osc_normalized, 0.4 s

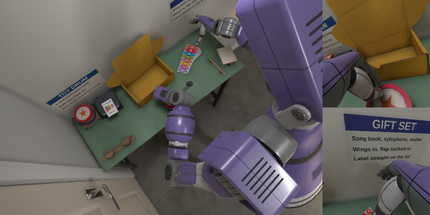R 563 -231 173, 35 36 -87, 82 -57 9, 96, tips 15 -15 121, 21 109 122, 4 109 124, -12 110 120. L 466 84 70, 12 -10 -99, -94 -34 -8, 9, tips 15 -35 125, 20 -60 126, 4 -59 125, -13 -53 121. Base. Camera 141 299 1065, 28 -15 -95, -69 -72 -8

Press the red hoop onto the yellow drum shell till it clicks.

[0.000, 0.000, 0.000, 0.000, 0.000, 0.000, -1.00, 0.000, 0.000, 0.000, 0.000, 0.000, 0.000, 0.000, 0.000, 0.000, 0.000, 0.000, 0.000, -0.039, -0.025, 0.061, 0.028, 0.025, 0.000, -0.06, 0.000, 0.134, -0.004, 0.006, -0.131, -0.005, 0.000, -0.135, -0.001, -0.001, -0.167, 0.000, 0.000, 0.000, 0.000]
